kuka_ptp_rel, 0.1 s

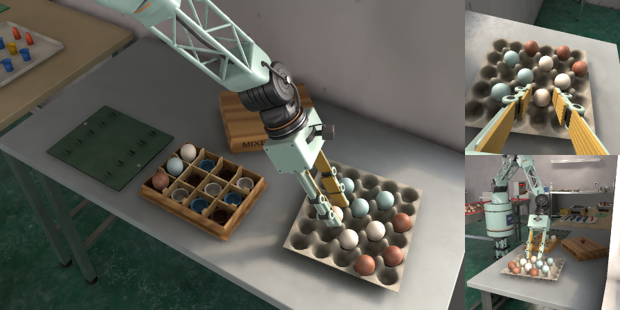R joints 39 63 76 -58 28 -85, 785 -775 51, 6 -56 -83, -99 -11 0, 50. Torso joints 230. Base. Camera 129 -903 876, 59 36 -72, 53 -85 1

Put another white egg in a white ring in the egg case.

GRIP(36.1)
